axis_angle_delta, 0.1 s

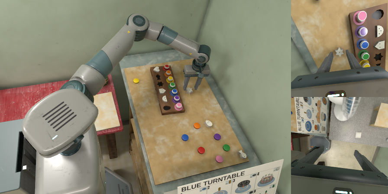R 344 -495 1340, 0 0 -100, 0 -100 0, 128. L 672 387 912, 0 0 -100, -99 15 0, 55. Base. Camera 167 -302 1888, 19 56 -81, 97 -24 6

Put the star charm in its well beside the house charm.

right position: 0.0 0.0 0.0
left position: 0.0 0.0 -1.3
base: 0.0 0.0 0.0
